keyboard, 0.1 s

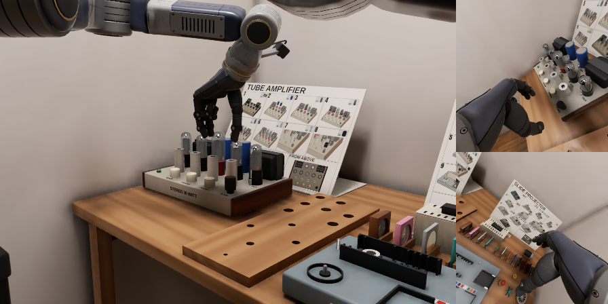R 402 10 485, 0 100 0, 69 0 72, 96, tips 15 -12 123, 21 106 124, 4 106 125, -13 107 122, -28 104 102. L -15 151 866, 0 100 1, 74 1 -68, 60, tips 15 -9 124, 24 -84 126, 6 -84 125, -10 -40 66, -22 -39 59. Base. Camera 342, 0 22 98, 100 0 0

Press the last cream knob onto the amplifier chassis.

L> d1 s3
